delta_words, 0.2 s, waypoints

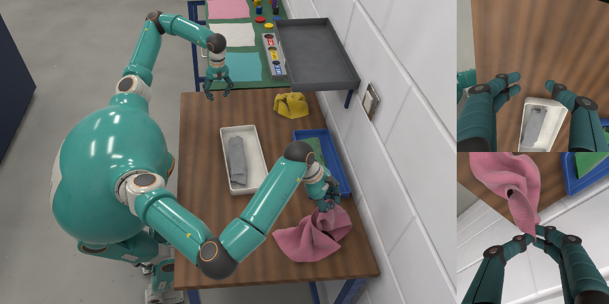R 280 832 572, 51 86 3, 37 -25 90, 0, tips 0 -6 143, 12 7 145, -12 6 145. L -50 928 1171, 0 100 0, 97 0 23, 40, tips 0 29 145, 12 -28 147, -12 -28 147. Base. Camera 1045, -1 74 68, 100 1 0

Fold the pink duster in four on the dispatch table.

R left 18 up 35 away 4 ccw 1 tipright 6t500505498i500495498m500496498 L right 0 open 1t500500500i500500500m500500500 B500500500
